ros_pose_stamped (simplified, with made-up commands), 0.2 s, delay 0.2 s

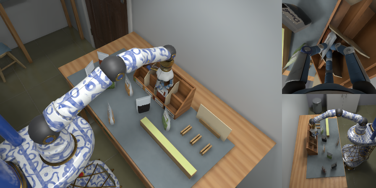R 674 -40 148, 0 3 -100, 100 -8 0, 9, tips 0 -14 147, 9 6 147, -10 6 146. Base. Camera 65 -529 1078, 41 45 -79, 74 -67 0
pose: {position: {x: 0.6741, y: -0.0398, z: 0.1481}, orientation: {x: -0.734, y: -0.679, z: -0.009, w: 0.009}}
gripper: {position: 0.0087}
thumb: {thumb_x: 0.0000, thumb_y: -0.0142, thumb_z: 0.1467}
index: {index_x: 0.0094, index_y: 0.0061, index_z: 0.1465}
middle: {middle_x: -0.0098, middle_y: 0.0065, middle_z: 0.1461}
base: {forward: 0.0000, left: 0.0000, turn_left: 0.000}

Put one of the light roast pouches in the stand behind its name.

pose: {position: {x: 0.6684, y: -0.0389, z: 0.1756}, orientation: {x: -0.740, y: -0.672, z: -0.009, w: 0.009}}
gripper: {position: 0.0305}
thumb: {thumb_x: 0.0000, thumb_y: -0.0232, thumb_z: 0.1467}
index: {index_x: 0.0205, index_y: 0.0114, index_z: 0.1463}
middle: {middle_x: -0.0197, middle_y: 0.0118, middle_z: 0.1459}
base: {forward: -0.0001, left: -0.0001, turn_left: 0.000}
